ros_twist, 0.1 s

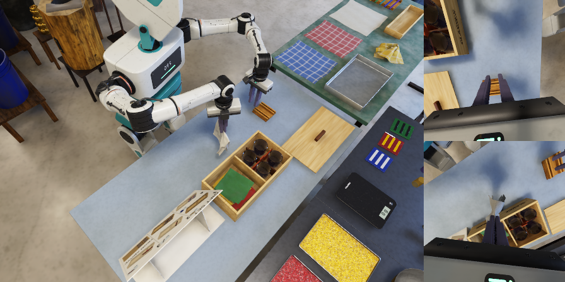R 465 -57 237, 5 2 -100, 77 64 5, 3. L 484 221 158, 0 0 -100, -98 21 -1, 22. Base. Camera 757 -686 1211, -26 48 -84, 85 53 4

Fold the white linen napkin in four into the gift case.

right_twist: {linear: {x: 0.004, y: 0.001, z: 0.004}, angular: {x: 0.00, y: 0.00, z: 0.00}}
right_gripper: {position: 0.000}
left_twist: {linear: {x: 0.000, y: 0.000, z: 0.000}, angular: {x: 0.00, y: 0.00, z: 0.00}}
left_gripper: {position: 0.022}
cmd_vel: {linear: {x: 0.000, y: 0.000}, angular: {z: 0.00}}
